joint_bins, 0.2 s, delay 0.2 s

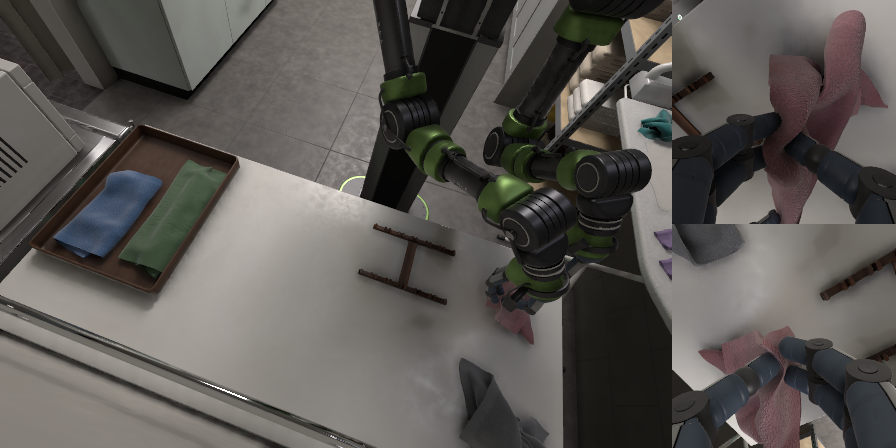R joints -42 40 75 16 -77 161, 556 249 1018, -2 4 -100, -45 -89 -2, 0, tips 0 -12 145, 12 5 146, -12 6 147. L joints 13 3 134 -17 -103 -144, 454 315 1019, 10 -16 -98, 58 81 -8, 0, tips 0 8 142, 12 -10 145, -12 -9 145. Torso joints 649. Base. Camera 862 -57 1628, -48 -8 -87, -32 94 9

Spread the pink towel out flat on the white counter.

131 134 137 128 119 128 0 128 128 128 128 128 128 128 128 128 127 145 133 134 117 118 0 128 128 128 128 128 128 128 128 128 128 128 128 128
